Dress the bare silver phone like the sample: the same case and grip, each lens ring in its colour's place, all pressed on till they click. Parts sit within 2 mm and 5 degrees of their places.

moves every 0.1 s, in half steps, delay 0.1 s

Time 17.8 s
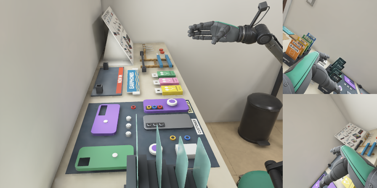C531 R557545434414516452450480584096t515488623i521606624m504606625r487607622l472604602e680591444 L557546290440524576579503562096t515512623i521394624m504394625r487393622l472396602e669585296

hold
B503503504
B510509513
B520518525
B528527536
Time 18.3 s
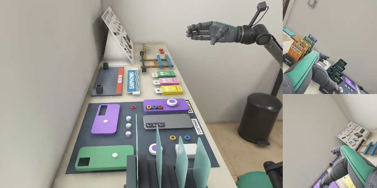C531 R553544429415516450448480583096t515488623i521606624m504606625r487607622l472604602e677591443 L557545286438524574577503564096t515512623i521394624m504394625r487393622l472396602e668585295

B534534544
B537537549
B537537549
B534534545
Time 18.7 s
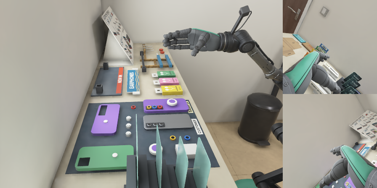C531 R528545400422516439437481575096t515488623i521606624m504606625r487607622l472604602e652591432 L551546258428525565568503573096t515512623i521394624m504394625r487393622l472396602e662585284

B528528538
B521520528
B512511516
hold
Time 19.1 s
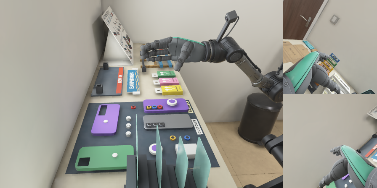C531 R513545375429517432430480568096t515488623i521606624m504606625r487607622l472604602e631591419 L550546237422524558560502580096t515512623i521394624m504394625r487393622l472396602e657585273

hold
hold
hold
hold
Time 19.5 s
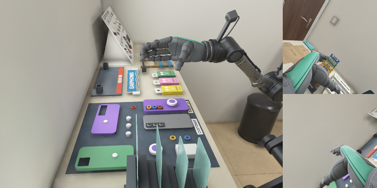C531 R514544376429516431429480568096t515488623i521606624m504606625r487607622l472604602e630591418 L552545238422524557560503580096t515512623i521394624m504394625r487393622l472396602e657585272

hold
hold
hold
hold
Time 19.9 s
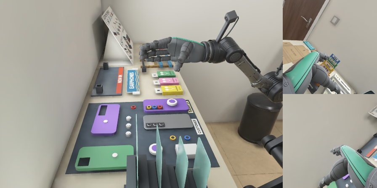C531 R513545376429516431429480568096t515488623i521606624m504606625r487607622l472604602e630591418 L551546237422524557560503580096t515512623i521394624m504394625r487393622l472396602e657585272

hold
Rm500499500
Ri498500500m500485500r500492501l500499501
Ri496500500m500453485r500462496l502480507
Ri495500500m501444465r502437471l505448499
Ri496500500m502456453r502445450l507437472
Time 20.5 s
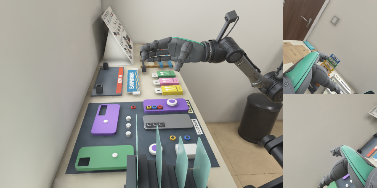C531 R513545376429516431429480568094t515488623i519606624m504588624r487595623l472600604e630591418 L551546237422525557560503580096t515512623i521394624m504394625r487393622l472396602e657585272

Rm502481463r502471450l505457453
Rr501494474l502484460
Rm501499493l500499483
Rm500499498r501500498l501500497
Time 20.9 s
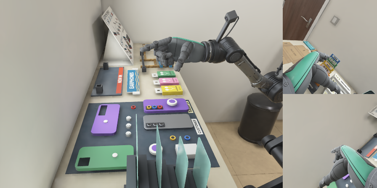C531 R513545376429516431429480568072t515488623i515605624m506544576r489540570l478538566e630591418 L551546237422525557560503580096t515512623i521394624m504394625r487393622l472396602e657585272

R498502500502500498500t500505501i500495501r500500496l501501496
R492506502508498496500
R482516506518496492500
R472526510530492486500
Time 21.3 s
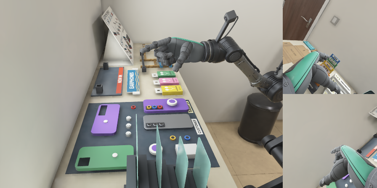C531 R513545376430519431429480567066t515492624i515601625m506543574r490540567l479539560e628591419 L551546237422524557560503580096t515512623i521394624m504394625r487393622l472396602e657585272

R462534512540490480500
R456538514544490478500
R454542514546490478500
R454542512548488476500
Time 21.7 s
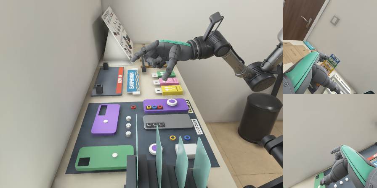C531 R505553378438545436422473556064t515493624i516600625m506543574r490540566l479540559e616585432 L551546237422525557560503580096t515512623i521394624m504394625r487393622l472396602e657585272

R454542512548488476500e426450538
R454542512548488476500
R454542512548490478500
R454542510548490478500
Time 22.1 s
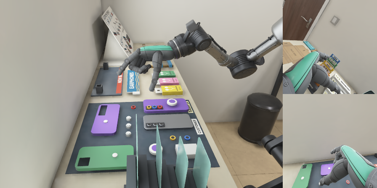C531 R496564382454575452412471539064t515493624i516600625m506543574r490540566l479540559e601575440 L551546237422525557560503580096t515512623i521394624m504394625r487393622l472396602e657585272

R454544510548488476500
R454544510548488476500
R454544508548488478500
R454544508546490478500
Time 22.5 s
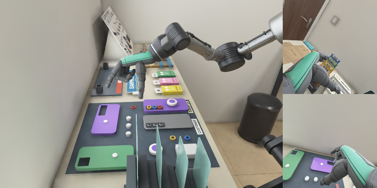C531 R486574385473594480405477522064t515493624i516600625m506543574r490540566l479539559e587567437 L551546237422525557560503580096t515512623i521394624m504394625r487393622l472396602e657585272

R452546508546490478500
R452546508548488478500
R456546508546488480500
R460546506542490482500
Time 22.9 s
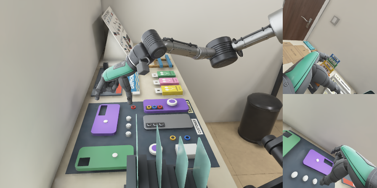C531 R477585388491599512401490507064t515493624i516600625m506543574r490540566l479539559e574559428 L551546237422525557560503580096t515512623i521394624m504394625r487393622l472396602e657585272

R468542504532494486500
R482534502518496494500
R494522502508498498500
R500512502
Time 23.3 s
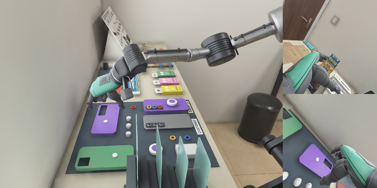C531 R471593390500594535400500500064t515493624i516600625m506543574r490540566l479539559e568554418 L551546237422525557560503580096t515512623i521394624m504394625r487393622l472396602e657585272

hold
hold
hold
hold
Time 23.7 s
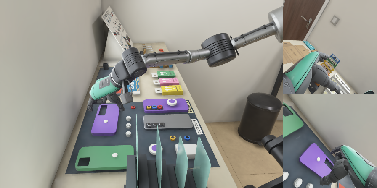C531 R471595391500593536400500500064t515493624i516600625m506543574r490540566l479540559e568554417 L551546237422525557560503580096t515512623i521394624m504394625r487393622l472396602e657585272

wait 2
R500508498
R500520496498500502500
R500528494
R500530496
R500526498500498500500
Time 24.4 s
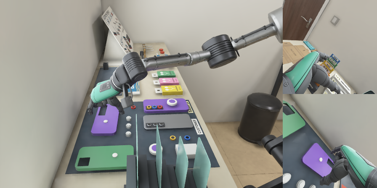C531 R470599390500594535400499500064t515493624i516600625m506543574r490540566l479540559e568555416 L551546237422525557560503580096t515512623i521394624m504394625r487393622l472396602e657585272

R500520500
hold
hold
R500500500
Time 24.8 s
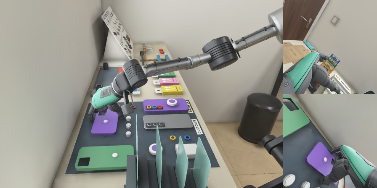C531 R470603390499594535400500500064t515493624i515600625m506543574r490540566l479539559e569556415 L551546237422525557560503580096t515512623i521394624m504394625r487393622l472396602e657585272

hold
Rt500504501i500495501
Rt500507501i500493501
hold
Ri500494500
Rt501504500
Rt501504500
hold
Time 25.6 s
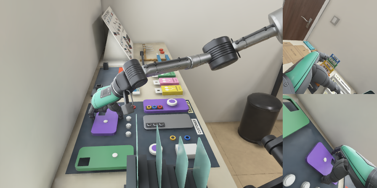C531 R470603390499594535400499500056t514498624i515593625m506543574r490540566l479539559e569556415 L551546237422524557560503580096t515512623i521394624m504394625r487393622l472396602e657585272

Rt501504501i500494501
Rt501511501i501487501m500500497r500501498l500500498
Rt501518501i501481500r500500497
R500500500t501519501i501481500m500500497l501500497
R500494500m500500497r500500497
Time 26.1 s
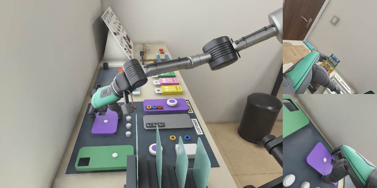C531 R470603390499594535400499500052t514500625i515590625m506543572r490540564l479540558e569556415 L551546237422524557560503580096t515512623i521394624m504394625r487393622l472396602e657585272

R502482500m500500497r500500497l501501498
R506458502500496500500i501483500m500500497l500500498
R512444500500490500500m500500497r500500497l500500498e500488532
R532456498500474500500
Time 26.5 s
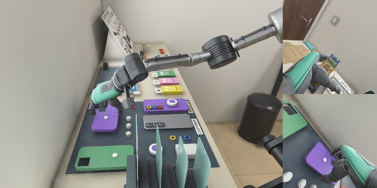C531 R471597390498594535400499497051t515501625i515590625m506543568r490540561l479540555e569556417 L551546237422525557560503580096t515512623i521394624m504394625r487393622l472396602e657585272

R554478496500456498500i501482499m500500497r500501497l500501498
R564494496500448498500
R564498496498446498500t500518500i501482500m500500497r500501498l500501498
R564500496498446498500
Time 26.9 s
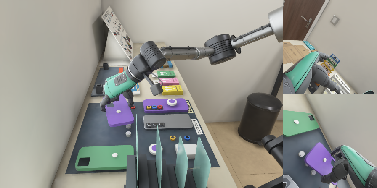C531 R482592389488593533406499467052t515500625i515589625m506543565r490540558l478541553e575558431 L551546237422524558560503580096t515512623i521394624m504394625r487393622l472396602e657585272

R564500496500446500500
R564500496500446500500t501517500m500501499r500501499l500501499
R564502498498446498500
R562502498498446498500t500515501i501484500
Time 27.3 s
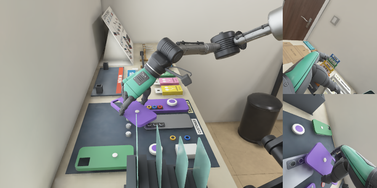C531 R495592387475593526426500432052t514501625i515590626m506544563r490541557l478542552e585558445 L551546237422524558560503580096t515512623i521394624m504394625r487393622l472396602e657585272

R562502498500446498500t500514501i501486500r499501499
R562500498500446498500t500512501i501487500
R560500498498446498500t500513501r500502499
R560500498498446498500t500515501i501486500
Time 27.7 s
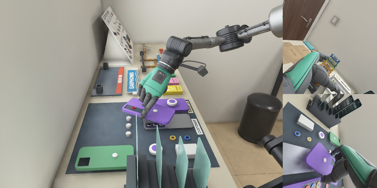C531 R508592386468593515458500409052t514500625i515589625m506544563r490542556l478542551e593555456 L551546237422524558560503580096t515512623i521394624m504394625r487393622l472396602e657585272

R560500498498446500500r500501500
R556502498498450500500t501516501i501485500
R548506498500456498500t501517501i501484500
R530512498500470498500
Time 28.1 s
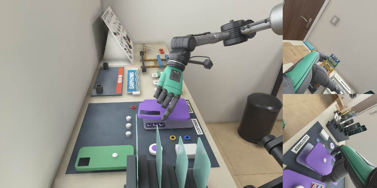C531 R520592385464593502495500400052t514500625i515589626m506544563r490543556l478542551e599551462 L551546237422524557560503580096t515512623i521394624m504394625r487393622l472396602e657585272

R514518500500486498500
R506514500t501518501i501483500
Rt501519500
hold
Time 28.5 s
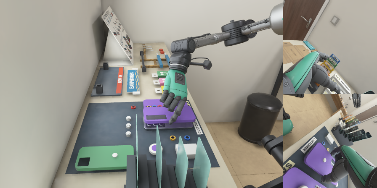C531 R523595385465594498505500400052t514500625i515589626m506544563r490543556l478542551e600551463 L551546237422525557560503580096t515512623i521394624m504394625r487393622l472396602e657585272

hold
Rt501518500i501481499
Rt501517501i501482500
Rt501516501i501483500
Rt501514501i501486500
Rt501513501i500487500
Rt501516501i500485500
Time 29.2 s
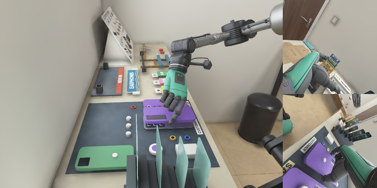C531 R523595385465594498505500400052t515500625i515589626m506544563r490543556l478542551e600551462 L551546237422525557560503580096t515512623i521394624m504394625r487393622l472396602e657585272

R500500500
R498510498t501517501i501484500
R494520494498500498500t500518501i501483500
R494524494t500518500
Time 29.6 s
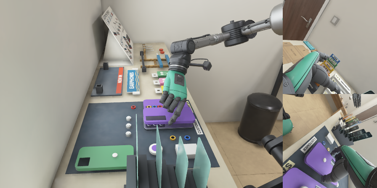C531 R523597384465594498505500400052t515500625i515589626m506544563r490543556l478542551e600551462 L551546237422525557560503580096t515512623i521394624m504394625r487393622l472396602e657585272

R496522496500502498500
R498518498
R500514498i502482499
R500508500t501517501i501483500
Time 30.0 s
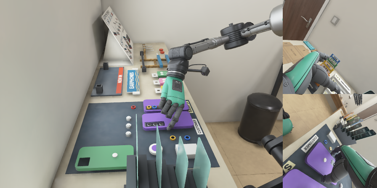C531 R522601384467594498504500400052t514500625i515590626m506544563r490543556l478542551e599553460 L551546237422525557560503580096t515512623i521394624m504394625r487393622l472396602e657585272

Rt501515501i501485500
Rt501513501i501488500
Rt501512501i501489500
Rt500509501i500492501
Rt500503500i500497500
R500502500t500499500i499500500
Rt500499500i500501500
Rt500498500i500502500
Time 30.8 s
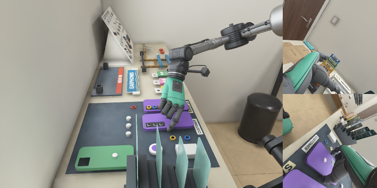C531 R522602383466594498504499400054t514498624i515591625m506544563r490543556l478542551e599554460 L551546237422524557560503580096t515512623i521394624m504394625r487393622l472396602e657585272

Rt500498500i500502500
Rt500497500i500503500
Ri500505500m500499503r500499502l500499501
Rt501500500m500500506r500500504l501498505
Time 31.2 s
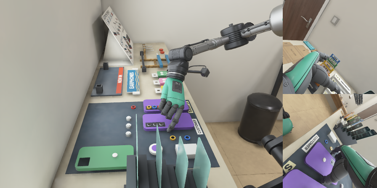C531 R522602384467594498504500400059t514495624i515594625m506544563r490543556l478542551e599554460 L551546237422525557560503580096t515512623i521394624m504394625r487393622l472396602e657585272

Ri500503500m500498507r500499505l500499503
R500498500m500500506r500497505l501498505
R500492500m500500505r500497504l501499504
R500484500m500501504r500499504
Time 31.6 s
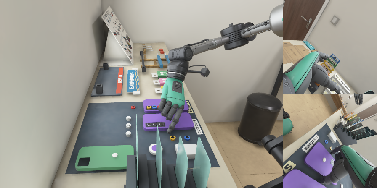C531 R522602383467594498504500400060t515496624i515598625m506543571r490541562l478540556e599554460 L551546237422525557560503580096t515512623i521394624m504394625r487393622l472396602e657585272

R500480500r500500502l500500502e496488506
R500482500r500500502l500500502
R500488500r500500502l500500501
hold
